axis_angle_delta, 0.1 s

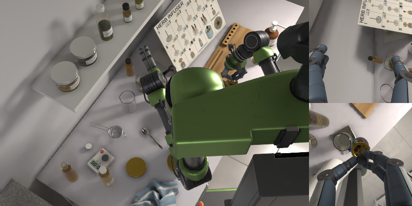R 498 2 241, 5 -6 -100, 22 -97 7, 9, tips 0 -13 144, 12 14 146, -12 11 145. L 545 338 306, 93 14 -35, -26 -44 -86, 126, tips 0 75 145, 12 -74 147, -12 -74 147. Base. Camera -374 303 1588, 49 2 -87, -3 -100 -5

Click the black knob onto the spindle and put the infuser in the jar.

right position: 0.3 -0.2 0.0; rotation: 0.83 0.48 -0.28 0.1; gripper: 0.0; thumb: 0.0 2.2 -1.0; index: 0.0 -2.2 -1.1; middle: 0.0 -1.9 -0.9
left position: 0.3 -0.2 -0.1; rotation: 0.81 0.57 -0.13 0.2
base: -1.7 1.7 -2.1
